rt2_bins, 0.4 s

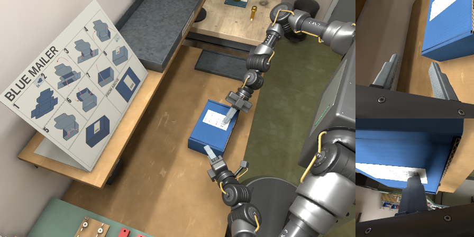R 432 -26 94, 17 73 -66, -94 -9 -34, 0. L 416 200 152, 75 -61 -25, -34 -3 -94, 50. Base. Camera 269 705 1073, 29 -52 -80, -87 -50 0

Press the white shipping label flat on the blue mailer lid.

0 128 128 126 128 128 128 255 128 128 128 128 128 128 139 128 128 128
